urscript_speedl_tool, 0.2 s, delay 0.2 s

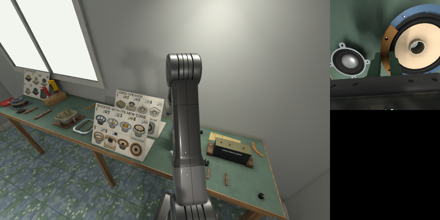R 100 650 623, 1 100 -1, 37 0 93, 16. Base. Camera 758, 0 59 81, 100 0 0

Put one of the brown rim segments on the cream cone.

speedl(in_tool([-0.009, 0.000, 0.000, 0.00, 0.00, 0.00]), a=5)
rq_move(233)
set_base([0.000, 0.000, 0.00])
